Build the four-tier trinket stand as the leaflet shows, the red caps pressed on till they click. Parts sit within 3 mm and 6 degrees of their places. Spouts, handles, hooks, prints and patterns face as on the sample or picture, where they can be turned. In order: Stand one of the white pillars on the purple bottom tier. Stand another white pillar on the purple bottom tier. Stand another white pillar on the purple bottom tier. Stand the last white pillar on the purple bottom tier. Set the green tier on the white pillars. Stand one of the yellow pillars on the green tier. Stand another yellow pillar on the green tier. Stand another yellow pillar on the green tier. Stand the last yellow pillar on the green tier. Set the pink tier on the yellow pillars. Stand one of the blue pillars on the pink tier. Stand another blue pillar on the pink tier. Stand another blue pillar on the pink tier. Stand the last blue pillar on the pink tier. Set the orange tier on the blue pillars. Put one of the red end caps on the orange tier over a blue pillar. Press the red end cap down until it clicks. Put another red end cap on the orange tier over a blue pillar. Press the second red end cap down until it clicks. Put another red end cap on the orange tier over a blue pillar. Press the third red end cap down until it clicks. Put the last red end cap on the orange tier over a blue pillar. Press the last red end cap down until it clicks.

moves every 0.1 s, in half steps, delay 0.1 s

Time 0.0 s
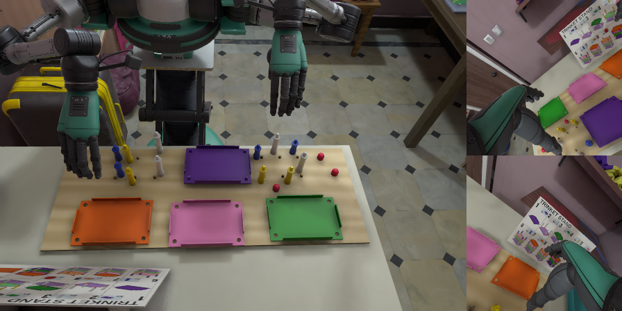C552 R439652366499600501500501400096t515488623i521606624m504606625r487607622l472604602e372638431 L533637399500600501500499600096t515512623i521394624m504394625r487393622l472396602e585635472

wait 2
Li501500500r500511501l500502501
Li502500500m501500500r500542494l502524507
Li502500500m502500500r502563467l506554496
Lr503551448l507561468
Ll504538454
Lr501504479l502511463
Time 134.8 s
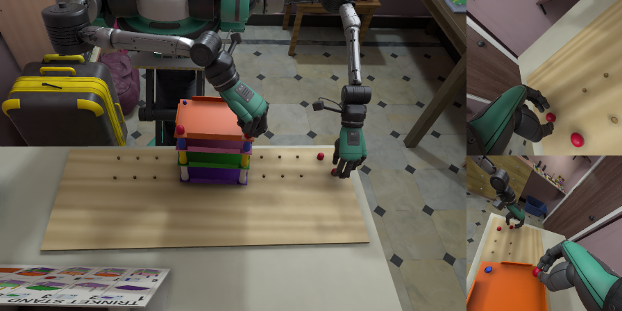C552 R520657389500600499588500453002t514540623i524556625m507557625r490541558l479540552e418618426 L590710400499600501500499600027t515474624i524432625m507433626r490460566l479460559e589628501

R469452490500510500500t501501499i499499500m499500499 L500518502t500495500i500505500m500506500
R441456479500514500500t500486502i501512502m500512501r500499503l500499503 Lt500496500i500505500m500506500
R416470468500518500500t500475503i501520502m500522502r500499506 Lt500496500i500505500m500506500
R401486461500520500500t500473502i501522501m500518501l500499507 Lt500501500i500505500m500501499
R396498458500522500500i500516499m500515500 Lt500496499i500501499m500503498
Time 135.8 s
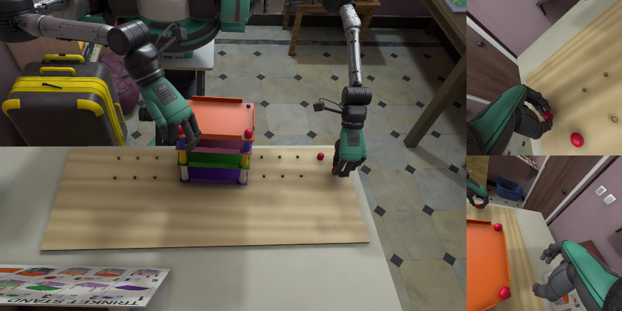C552 R478647373500600500568500427050t515514624i524579626m506579625r490540565l478539559e388614428 L590709400498600501501499600013t515468624i524439626m506441626r490460563l479460557e589628501

R405506464500520502500e444504518 L468418508500522500500l501499498
R414522468500520500500e452512516 L447420513500526502500r500500497l501499498
R441532477500516500500 L432424514500526500500l500500498
R470540488500510500500 L424430516500526500500r500499497l500500498
R491534496 L419438520502526502500
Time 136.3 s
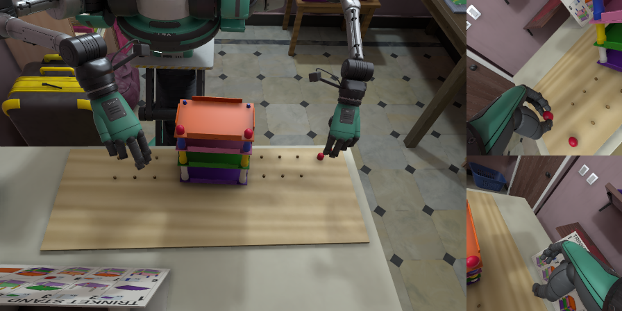C552 R457652365500600499555500416050t515514624i524579626m506579625r490540566l478539559e374615433 L577688403500600501523499597013t515468624i524440625m506441625r490460559l479459553e588623507

R500514500 L417440519502528502500l500499498
L415440519500528500500r499499498e499506506
L415440519500526500500
L415440519502526502500
R500496500 L415440519502526502500r500498499
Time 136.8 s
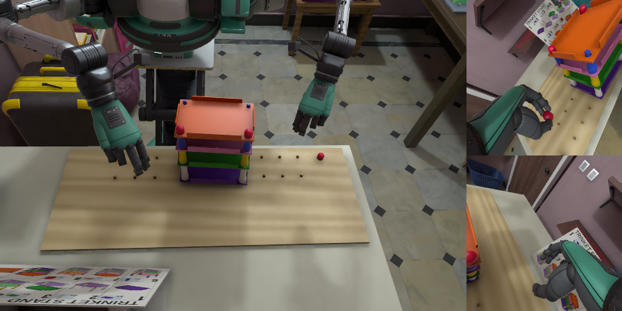C552 R456655365499600500554500416050t515514624i524579626m506579625r490540566l478539559e373618433 L555672408500600501546499589013t515468624i524440625m506441625r490458556l478458551e587622510

L415440519500526502500
L417440519500526502500
L417440519502526500500
L417444517502526500500
L426460515500522502500
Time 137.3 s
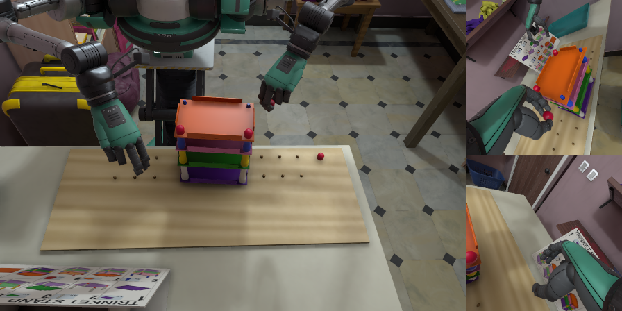C552 R456655365499600500554500416050t515514624i524579626m506579625r490540566l478539559e373617433 L533656413500600502566499575013t515468624i524440625m506441625r490457556l478458551e589626502

L439482513500518502500
L459506511500514502500
L481524505502510500500
L493522503502506500500
L498510500
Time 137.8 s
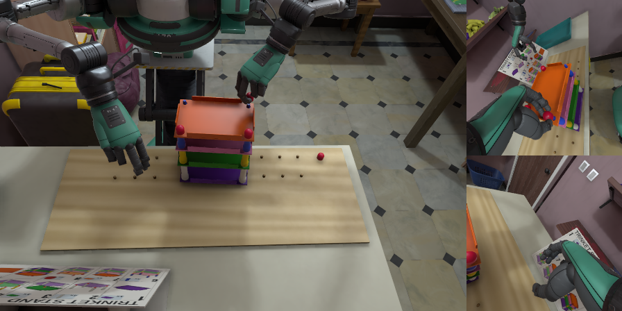C552 R456655365499600500554500416050t515514624i524579626m506579625r490540566l478539559e373617433 L521655416500600502576499565013t515468624i524440625m506441625r490457556l478458551e590630493

hold
hold
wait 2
L500500500
L500504498499500504500
L500510498
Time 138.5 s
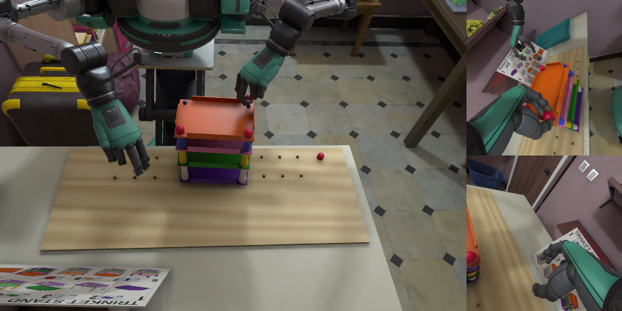C552 R456655365499600500554500416050t515514624i524579626m506579625r490540566l478539559e373617433 L521656416499600502576499564013t515468624i524440625m506441625r490457556l478458551e590630493

L500510498499500504500t500488497m500505498
L500510500
L500510500500500500500
L500510500
L500510500
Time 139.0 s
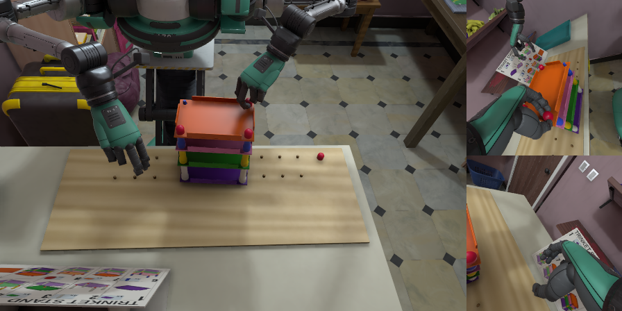C552 R456655365499600500554500416050t515514624i524579626m506579625r490540566l478539559e373617433 L521659415497600502576501564013t515469624i524440625m506441626r490457556l478458551e590630495

L500510500
L500510500
L500510500
L500498500
hold
